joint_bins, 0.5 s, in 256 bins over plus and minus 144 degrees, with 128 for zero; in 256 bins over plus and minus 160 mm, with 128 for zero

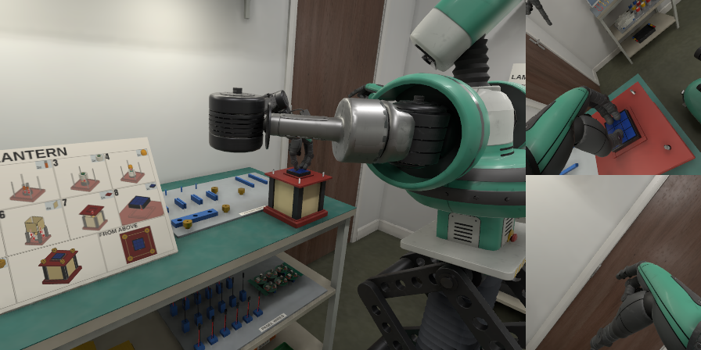R joints 68 96 -48 121 -134 34 -126, 564 -382 330, 65 0 -76, 76 -1 65, 72, tips 16 -12 123, 15 106 123, 6 44 74, -10 40 66, -21 39 59. L joints 101 53 -89 111 113 -60 -37, 442 72 165, 0 -1 -100, -2 100 -1, 15, tips 16 -35 122, 23 -64 124, 6 -65 124, -10 -40 62, -21 -40 56. Torso joints 223. Base. Camera -177 728 416, 74 -61 -30, -63 -78 4

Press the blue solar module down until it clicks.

128 128 128 128 128 128 128 190 128 128 128 128 128 128 128 128 128 128 128 128 128 128 128 128 128 128 128 128 128 128 89 128 131 129 128 128 128 128 127 129 128 128 129 128 128 129 128 128 128 128
